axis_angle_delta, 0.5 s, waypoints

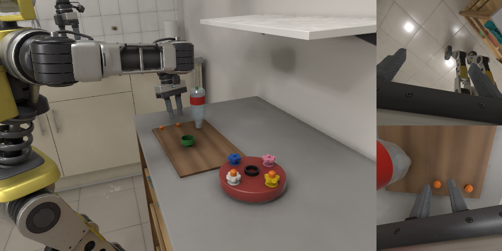R 492 -88 64, -4 -20 -98, -98 18 0, 30. L 374 402 323, 0 0 -100, 0 -100 0, 110. Base. Camera -189 -830 450, 65 65 -40, 68 -73 -7

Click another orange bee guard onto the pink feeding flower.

right position: 0.5 0.0 -0.3; rotation: -0.13 -0.42 0.90 0.2
left position: 0.0 0.0 0.0
base: 0.0 0.0 0.0
